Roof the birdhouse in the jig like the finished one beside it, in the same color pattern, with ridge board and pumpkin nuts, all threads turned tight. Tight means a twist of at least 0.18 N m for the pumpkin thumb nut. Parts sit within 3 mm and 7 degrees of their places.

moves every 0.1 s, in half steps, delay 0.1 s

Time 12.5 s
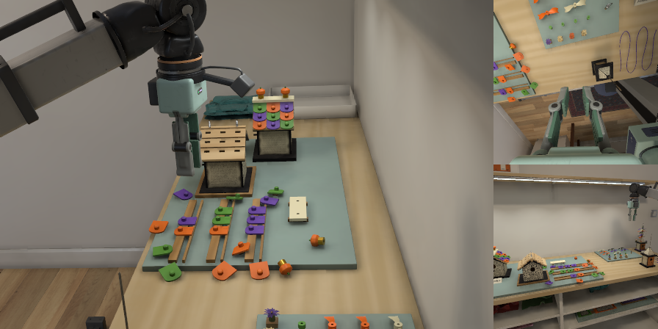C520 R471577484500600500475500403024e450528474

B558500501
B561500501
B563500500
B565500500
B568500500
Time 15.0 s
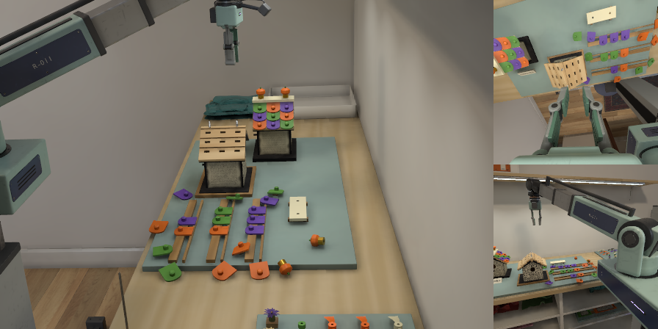C520 R485577668500600500476500403024e464528658

B551500500
B547500500
B543500500
B538500500
B534500500
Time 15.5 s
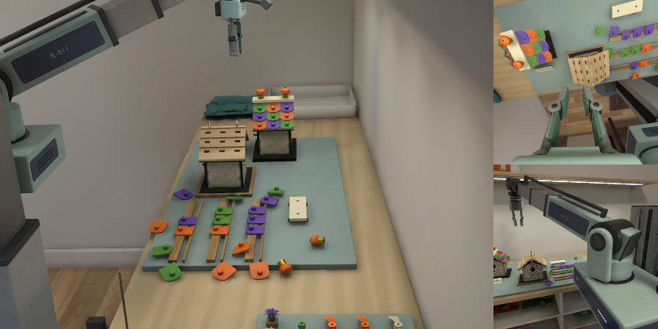C520 R487577695500600500476500403024e466528685

B530499500
B526499500
B521500500
B517501500
B512500500
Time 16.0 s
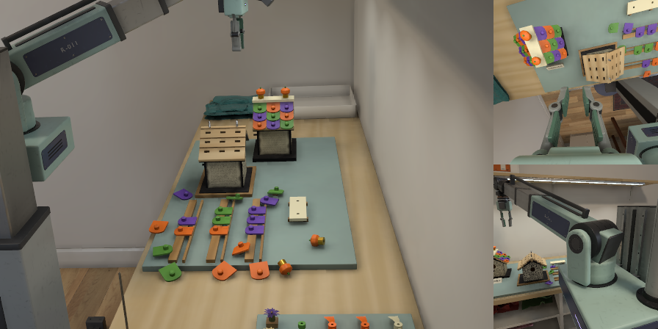C520 R489577711500600500476500403024e467528700

B507499500
hold
hold
hold
hold
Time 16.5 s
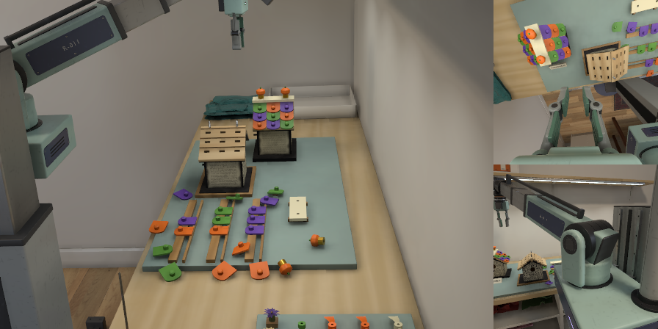C520 R489577714500600500476500403024e468528703

hold
R498508486500498500500
R495520470500496500500
R490536442500484500500
R485552418500470500500
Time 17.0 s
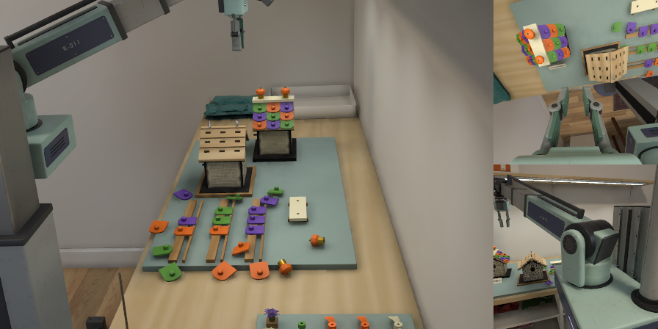C520 R488578712500600500477500403024e467529702

R482568395500452500500
R480578379500440500500
R477584371500432500500
R475586367500428500500
R475588367500428500500
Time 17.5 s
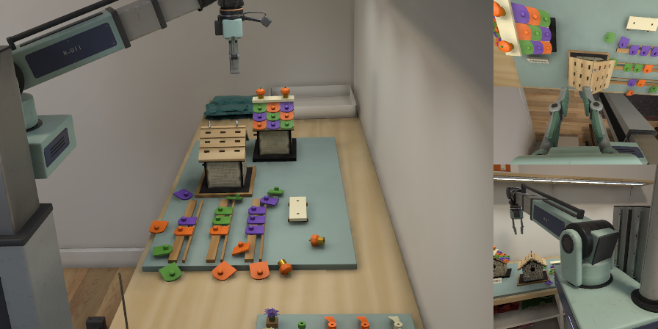C520 R485591692500600500508500400024e463541683

R475586365498428500500
R475586365498428500500
R475588367498426500500
R477590369500426498500
R477590369500426498500
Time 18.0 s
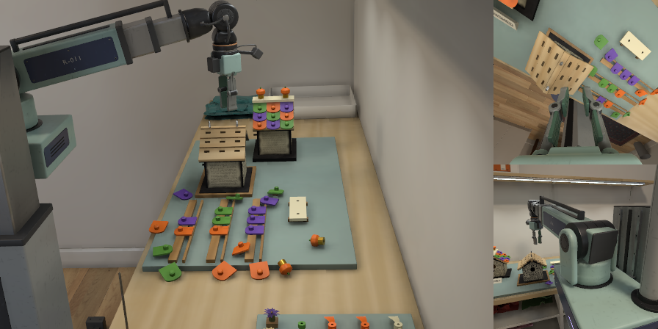C520 R480609664500600500555500417024e456557660

R477590369500428500500
R475592369498428500500
R477596373498428500500
R478598377498428500500
R480600387498432500500
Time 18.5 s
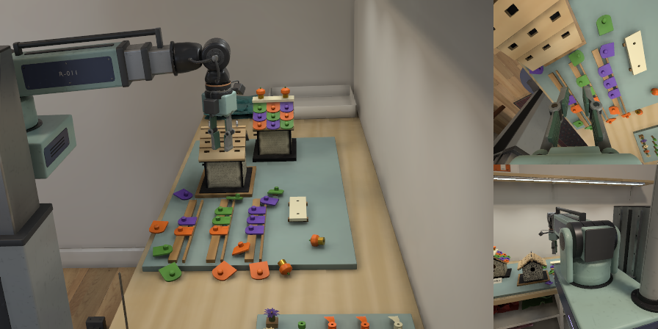C520 R476628638500600501589501454024e451572638

R482600399498438500500
R485594422498452498500
R490584446500468498500
R493566470500482500500
R498548486
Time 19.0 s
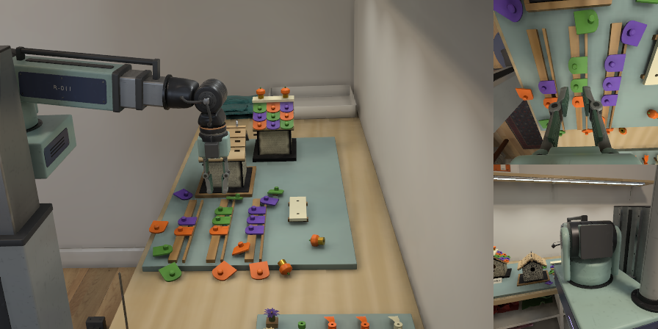C520 R472648619500600500600500492024e448588623

R498528494
hold
R500504500
hold
hold
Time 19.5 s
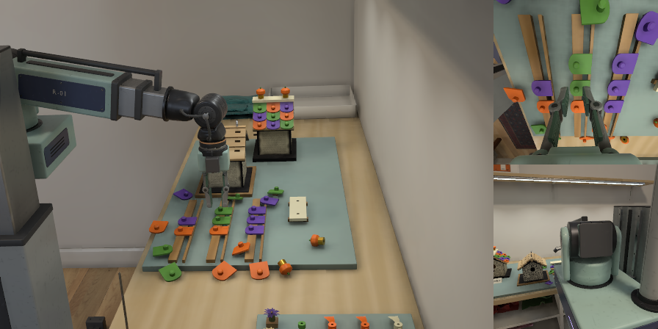C520 R472654617500600500600500496024e448593621

R500506492500504500500
R499516484498506498500
R499530480498506498500
R499538484500506500500
R500538490500504500500
R500532494
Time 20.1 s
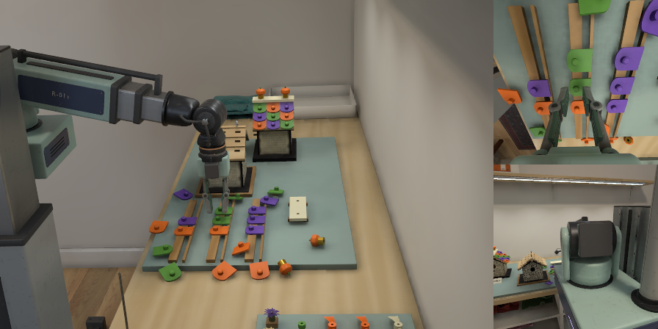C520 R472658614500600500600500493024e448596620

hold
hold
hold
R500502500500500500476
hold
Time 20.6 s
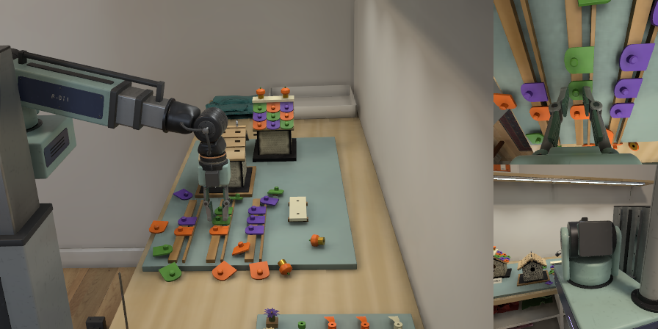C520 R472662614500600500600500492024e448600619

hold
hold
hold
hold
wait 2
R500484500
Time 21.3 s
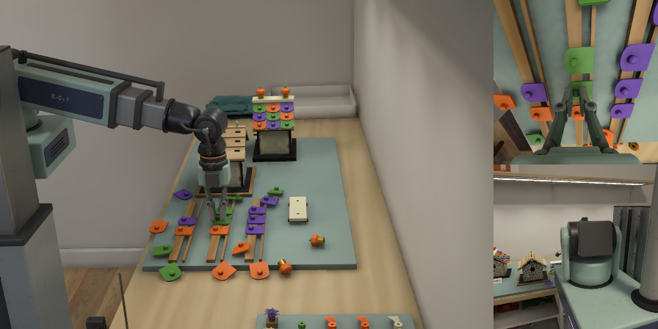C520 R472662614500600500600500492011e448600619

R502466504500502500500
R505440520496512500500
R509420542492524500500
R515406572488540498500
R521400595484552497500
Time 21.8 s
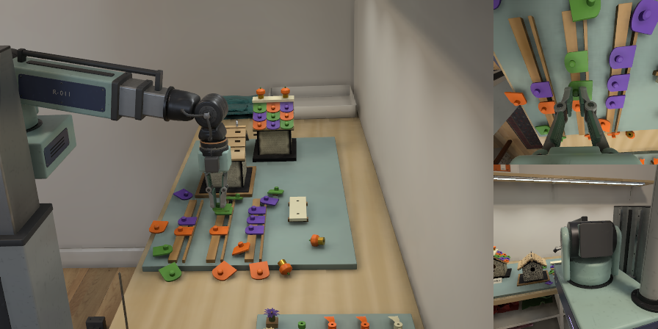C520 R473652618500600497599499484011e448594622

R524398611482558495500
R526398617480560495500
R526400621482562493500
R528404623482562491500
R529408627482562489500
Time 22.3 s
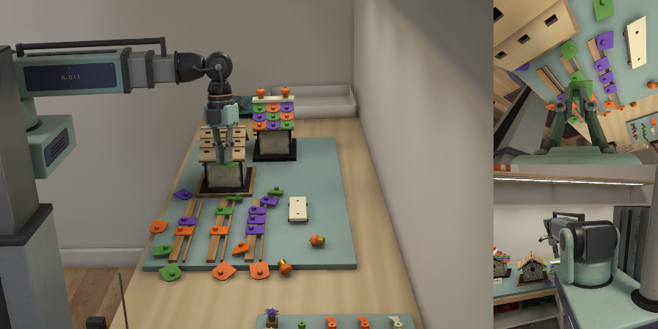C520 R478632640500599484584491447011e452577645

R529414629480564487500
R527424635479564485500
R527436641477566483500
R527458649477566481500
R527480653477568479500
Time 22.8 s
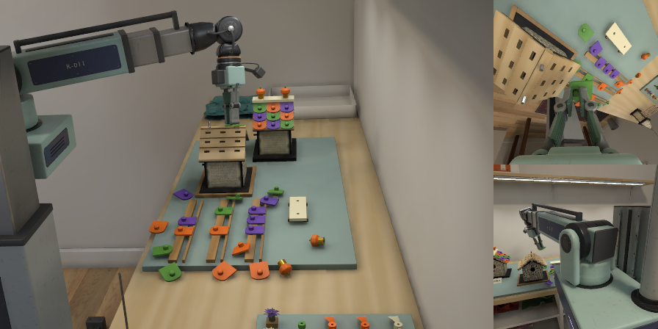C520 R483616666500595470552474419011e459565673

R523512651477566477500
R519538645477562477500
R515562632479554479500
R512574614483548481500
R507580582487536484500
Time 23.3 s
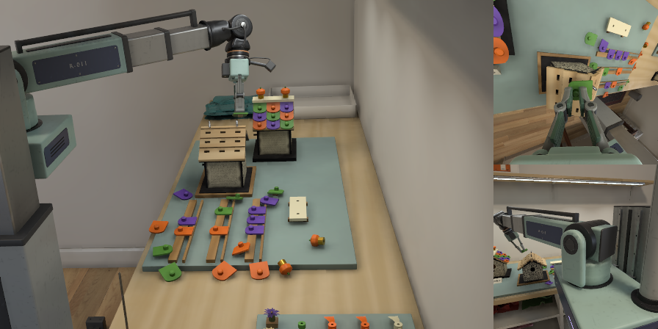C520 R487621696497589455509455411011e466569706

R502576552492526488500
R499562524496514492500
R498544504
R500526496
hold
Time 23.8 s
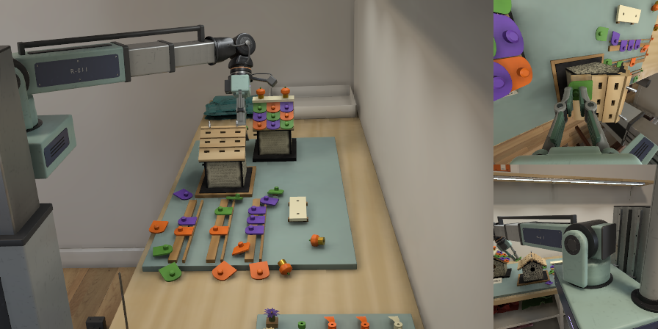C520 R488634704497587451493451413011e469583719

hold
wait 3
R498502498
R498504496498502500500
R498508494
R500510492
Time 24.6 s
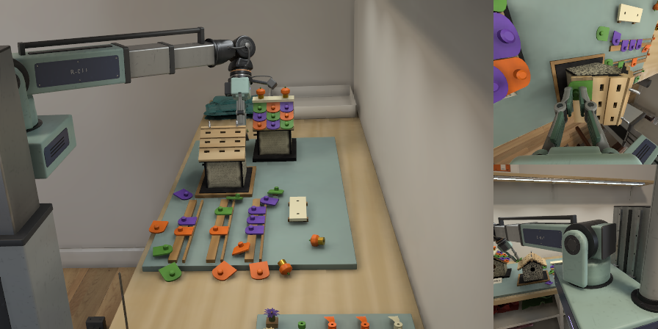C520 R488635703496587451493450413011e468584718

R500512492
R500510494
R500510494
R500508496
hold
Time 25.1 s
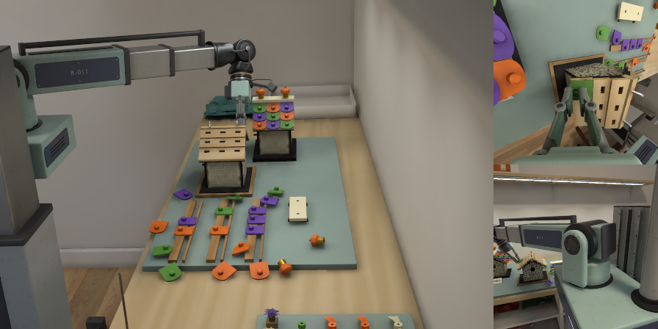C520 R488637702496587450492450414011e469586717

hold
R500502500502500500510
R500502500502500500506
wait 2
R500498500
R500486508
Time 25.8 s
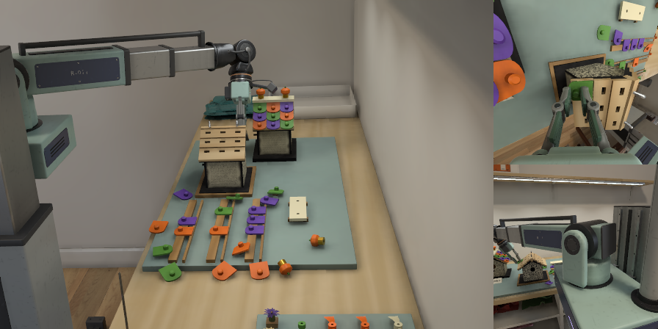C520 R488638702496587451492451413017e468586717

R502468512500498502500
R502438500504488508500
R503414478508476514507
R504402436517462521500
R504408400521450525500
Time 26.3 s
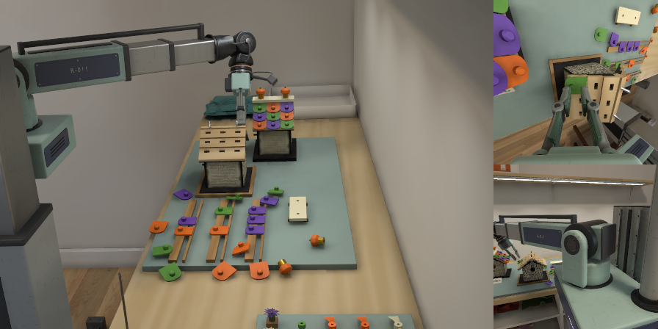C520 R488629702496588452498452412017e469579716

R505428368525442527500
R507450352527436527500
R506480344527430525500
R508508342527428523500
R508534344527426519500
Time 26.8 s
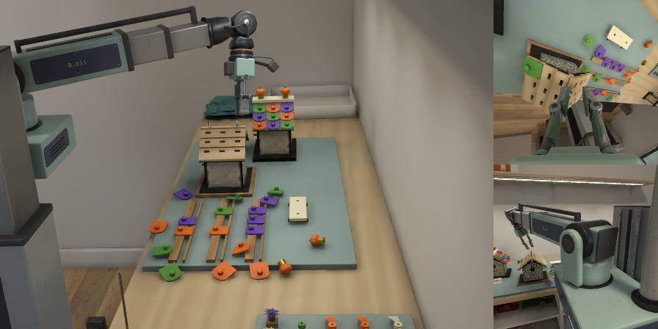C520 R489616677495594467541471413024e469564687

R511554348525428515500
R511572354524428513500
R509582360522430509500
R509590364522432507500
R507594368522432505500
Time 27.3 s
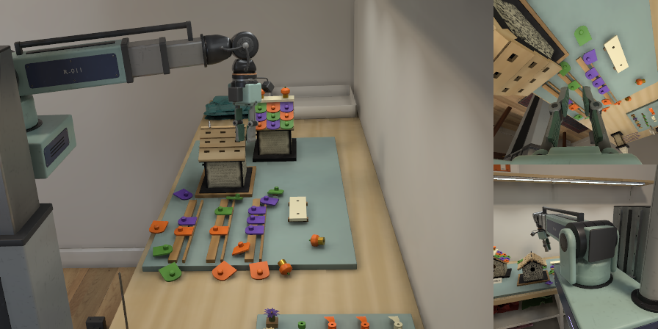C520 R491627646497598483580492441024e468572654

R508594374520434503500
R506590382520436501500
R505582402516446499500
R503574424512458498500
R502560452506474498500
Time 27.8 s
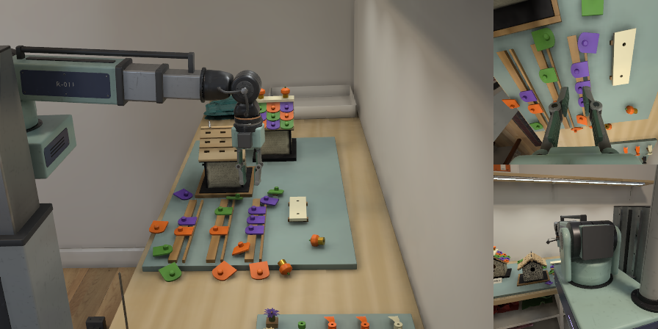C520 R493645621499600497598500481024e469586626

R501546474
R500526490
R500514498
hold
hold
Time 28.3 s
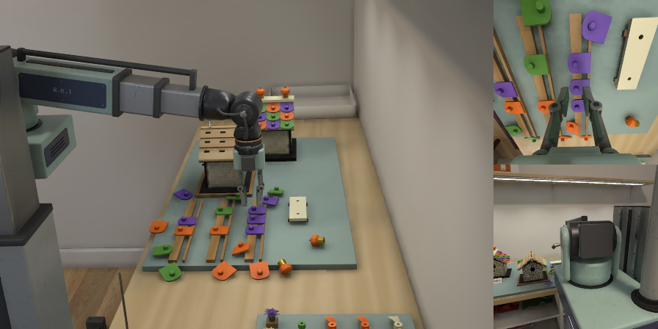C520 R493654615500600500600500493024e469594620

hold
R500506492
R499514484500502500500
R499530482
R499538484
R500538492
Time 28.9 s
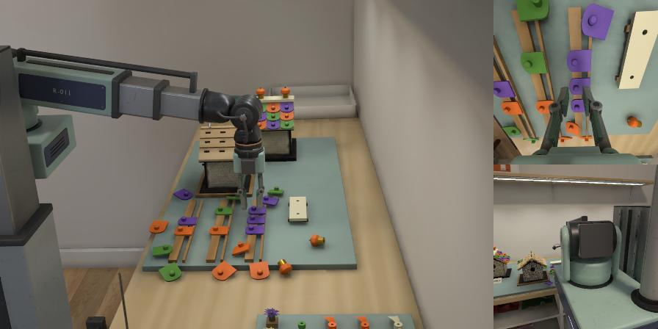C520 R493656613500600500600500492024e469596618

R500532496
hold
hold
R500504500
R500502500502500500476
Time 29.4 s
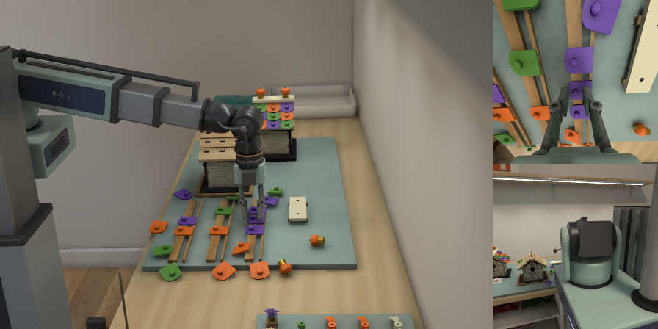C520 R493662612500600500600500492024e469600617

hold
hold
hold
hold
hold
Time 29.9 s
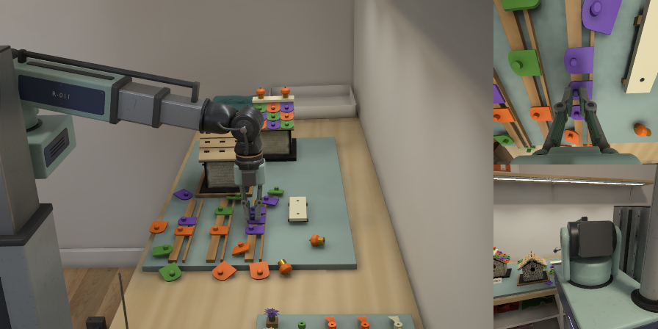C520 R493662612500600500600500492011e469601617

R500484500
R500464504498502500500
R499432516496512500500
R497408534492522500500
R494390560488538500500
R491384584482550499500
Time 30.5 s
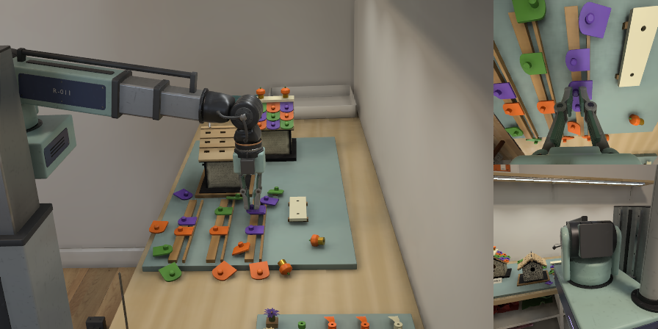C520 R493653614500600499599500487011e468593619

R490386604480560497500
R488392618480564495500
R486400627480564493500
R487408635480564491500
R485418641480564489500
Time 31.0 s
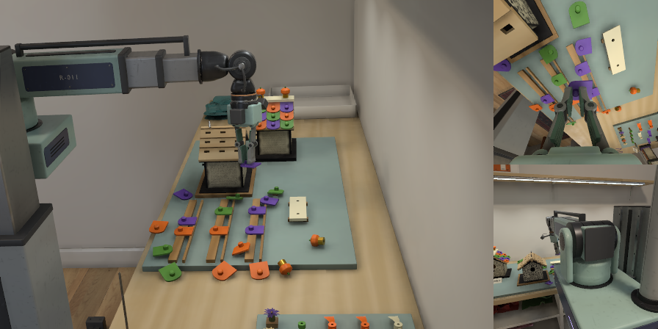C520 R491631634499599485587493451011e466575642

R483426645478564487500
R481438651477566485500
R478452655477564483500
R476468657479564481500
R474486657479564479500
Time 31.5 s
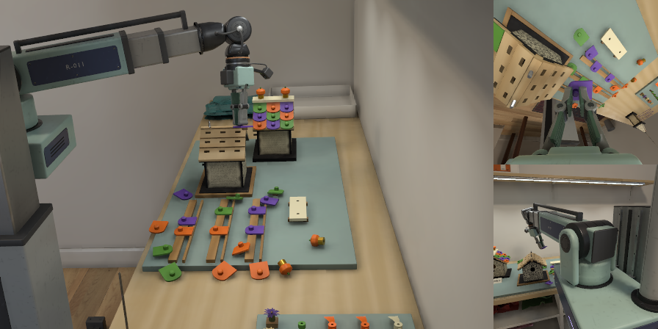C520 R488616664499595470556476420011e464564674

R472508657479562479500
R471530653477560477500
R469554637479556477500
R470572617481550479500
R473582579485540483500
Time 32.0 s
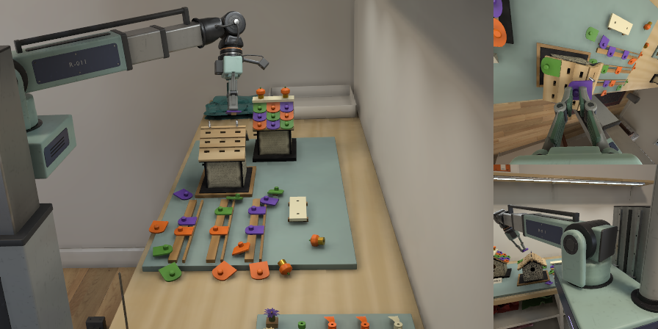C520 R482618695498590456514457411011e462568708

R480582547492526488500
R487566516496514492500
R492548498
R496528494
R500514494500502500500
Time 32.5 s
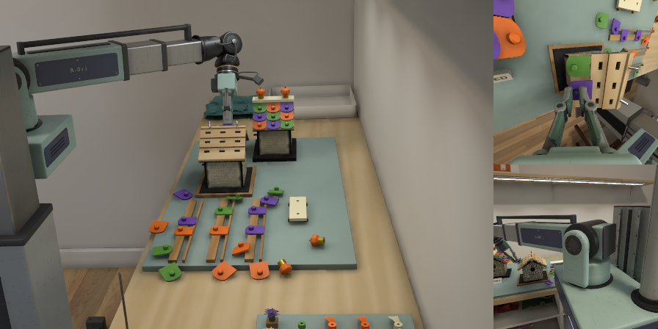C520 R478633705497587450493450414011e459582719

R500504498
hold
hold
R500500500
R500504498
R500506496
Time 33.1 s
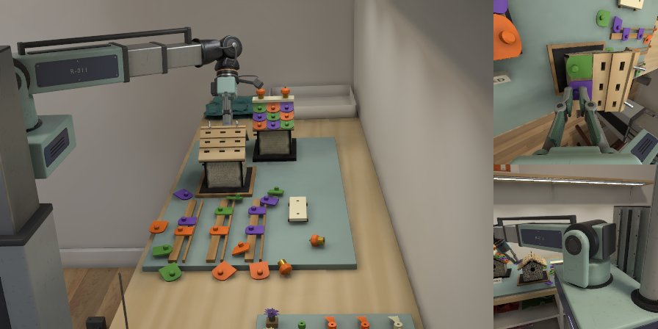C520 R478634704496587450492450414011e459584719

R500508494
R500510494
R500512494
R500512494
R500510494
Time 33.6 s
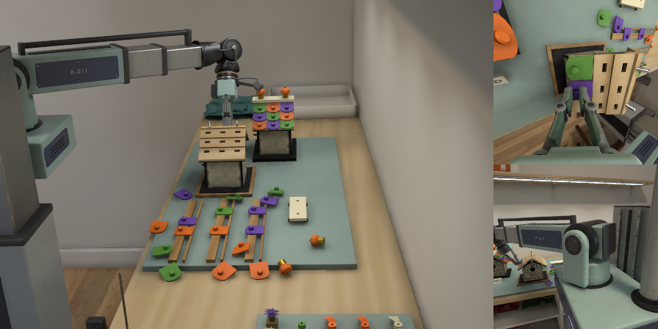C520 R478636703496587450493450414011e459585718

R500508496
hold
hold
R500502498500500500510
R500502500500500500506
hold
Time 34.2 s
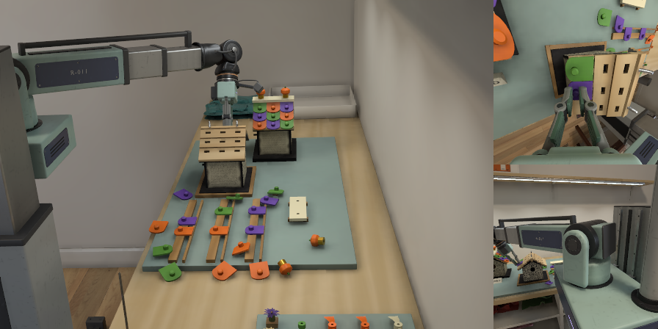C520 R478637703496587450493450414011e459586717

R500500500
R500496500
R500486508
R500468512502498500500
R500442504506490504500
